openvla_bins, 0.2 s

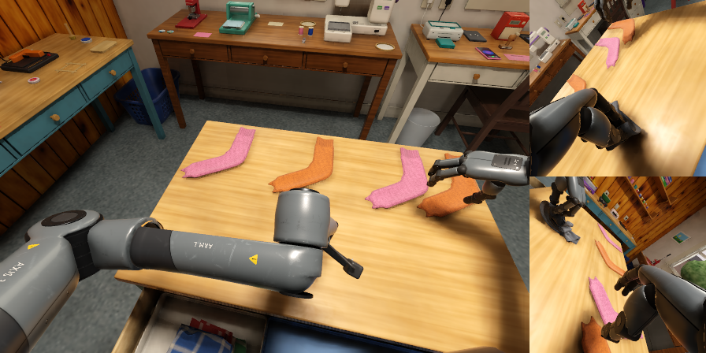R 428 28 565, -4 45 89, -81 -54 24, 66, tips 17 6 123, 27 88 125, 6 88 125, -13 41 67. L 102 162 524, -12 76 63, -57 47 -67, 1, tips 16 -36 125, 24 -54 126, 6 -53 124, -14 -43 56. Base. Head -7 49. Camera 679, 0 -66 -75

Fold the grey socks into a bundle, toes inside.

128 128 128 128 128 128 175 128 128 128 128 128 128 128 128 128 128 128 128 126 129 127 127 128 130 0 128 128 128 128 128 128 128 128 128 128 128 128 128 128 128 128 128
